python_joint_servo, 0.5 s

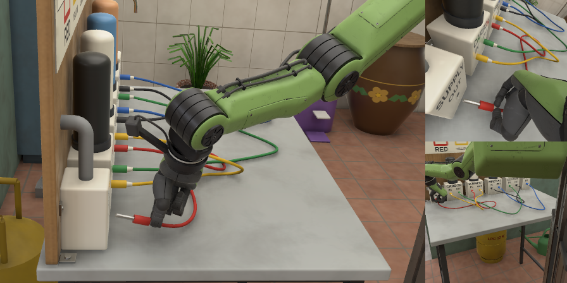R joints 41 27 45 -96 141, 541 -488 803, 37 -5 -93, -86 -40 -32, 0, tips 16 37 107, 20 53 109, 6 45 63, -10 43 55. Torso joints 718. Base. Camera 1209 -80 1317, -82 -39 -41, -47 88 9
arm.servo_j([0.708, 0.466, 0.780, -1.671, 2.459])
arm.gripper.move(0.000)
arm.move_thumb(0.016, 0.037, 0.107)
arm.move_index(0.020, 0.053, 0.109)
arm.move_middle(0.006, 0.045, 0.063)
arm.move_ring(-0.010, 0.043, 0.055)
torso.move(0.718)
base.move(0.000, 0.000, 0.000)

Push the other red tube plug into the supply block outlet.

arm.servo_j([0.792, 0.472, 0.612, -1.582, 2.511])
arm.gripper.move(0.001)
arm.move_thumb(0.019, 0.046, 0.103)
arm.move_index(0.021, 0.044, 0.103)
arm.move_middle(0.006, 0.044, 0.063)
